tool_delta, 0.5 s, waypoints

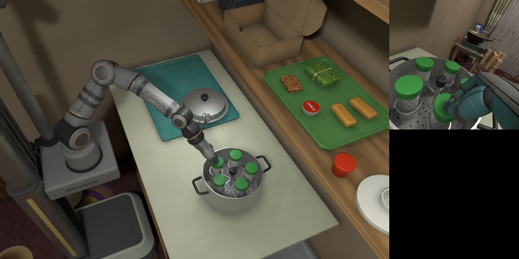R 76 1002 703, 39 91 16, 38 0 -93, 0, tips 18 35 102, 15 42 102, 5 37 57. Base. Camera 1952, 0 76 65, 100 1 0

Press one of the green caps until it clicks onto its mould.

R510524464499497503505t495492502i498510503m500500504 B500500500
